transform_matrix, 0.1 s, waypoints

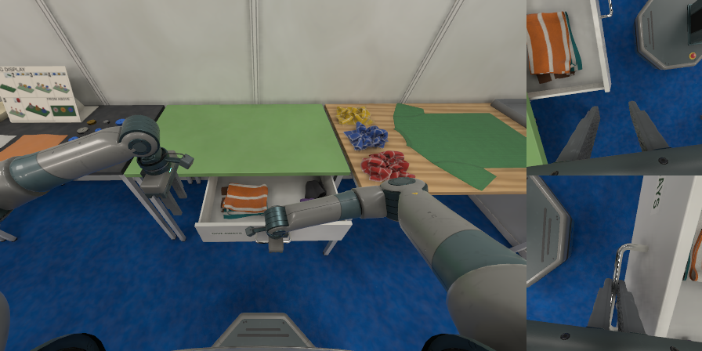R 457 -39 697, 16 0 -99, 99 2 16, 10. L 475 264 953, 1 0 -100, -100 -2 -1, 51. Base. Head 0 48. Camera 132 1 1467, 67 0 -74, 0 -100 0
right matrix: -0.022 0.987 0.157 0.457 1.000 0.022 0.003 -0.039 0.000 0.157 -0.988 0.697; gripper: 0.010
left matrix: 0.016 -1.000 0.007 0.475 -1.000 -0.016 0.001 0.264 -0.001 -0.007 -1.000 0.953; gripper: 0.051
base: 0.000 0.000 0.000
head: 0.001 0.838

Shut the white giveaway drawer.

right matrix: -0.013 0.979 0.205 0.519 1.000 0.013 0.001 -0.039 -0.002 0.205 -0.979 0.697; gripper: 0.007
left matrix: 0.003 -1.000 0.007 0.476 -1.000 -0.003 0.001 0.264 -0.001 -0.007 -1.000 0.953
head: 0.004 0.837
